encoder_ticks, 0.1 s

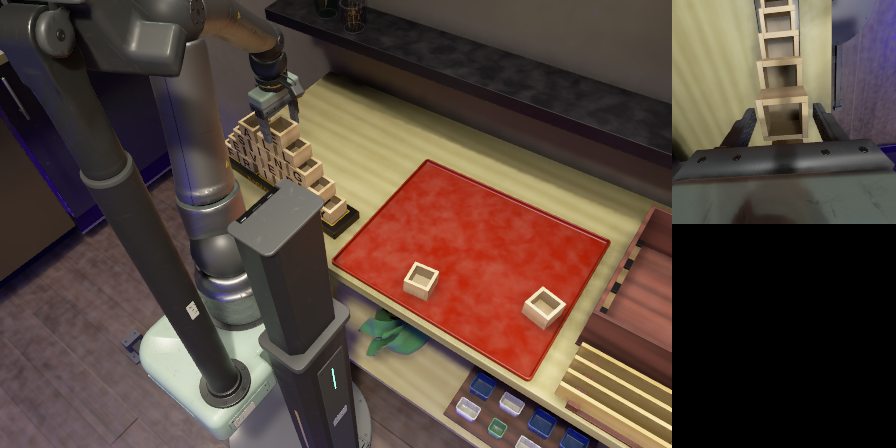R joints 40 12 -23 122 6 48 118, 235 -349 1001, 0 0 -100, 8 100 0, 74. Torso joints 525. Base. Camera -509 296 1795, 44 -47 -76, -78 -62 -7
2506,2184,1789,3432,2117,2590,3393,74,525,0,0,2048

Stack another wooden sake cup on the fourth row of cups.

2501,2168,1786,3424,2108,2613,3401,74,525,0,0,2048
